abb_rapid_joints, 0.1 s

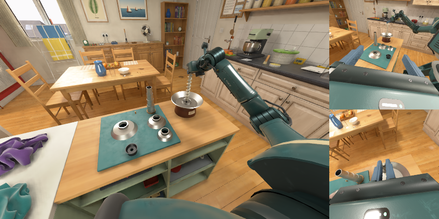R joints 55 50 -26 91 -139 72 23, 646 -405 291, 83 -9 -55, -10 -99 1, 11. L joints 2 56 43 107 -49 88 -53, 362 362 357, 39 -90 -17, -91 -37 -17, 110. Torso joints 372. Base. Head -22 38. Camera 110 -32 513, 73 -29 -62, -37 -93 0
T_ROB_R: MoveAbsJ [55.5,50.3,-26.3,91.4,-138.9,71.6,23.2], vmax, fine, tool0;
T_ROB_R: g_MoveTo 10.6;
T_ROB_L: MoveAbsJ [2.0,55.7,42.5,106.6,-48.5,88.2,-52.6], vmax, fine, tool0;
T_ROB_L: g_MoveTo 110.0;
Set_torso [372.1];
Set_base [0.0,0.0,0.0];
Set_head [-21.6,38.1];

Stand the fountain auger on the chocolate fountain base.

T_ROB_R: MoveAbsJ [54.9,50.4,-26.3,91.7,-138.9,71.4,23.4], vmax, fine, tool0;
T_ROB_R: g_MoveTo 0.0;
Set_base [-0.1,0.0,0.0];
Set_head [-21.5,38.0];
